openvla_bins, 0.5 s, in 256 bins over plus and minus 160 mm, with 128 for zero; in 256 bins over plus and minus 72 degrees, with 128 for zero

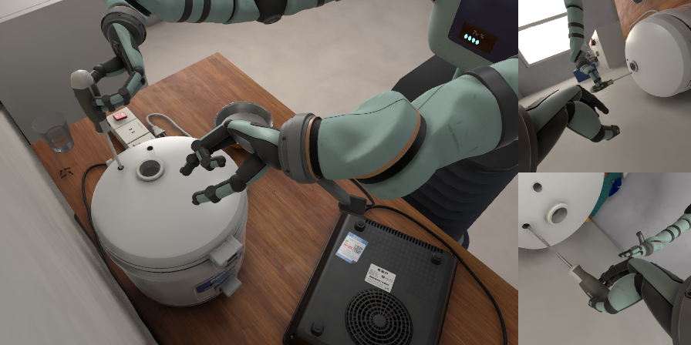R -228 -103 545, -57 70 -42, 82 48 -32, 23, tips 14 20 105, 20 55 105, 5 55 105. L -69 10 430, -81 56 16, 41 74 -54, 15, tips 13 -20 104, 13 -59 105, 5 -37 62. Camera 778, 1 -59 -80

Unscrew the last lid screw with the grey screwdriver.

127 125 126 128 128 128 27 128 128 128 128 128 128 128 128 128 128 128 128 128 128 128 48 128 128 128 128 128 128 128 128 128
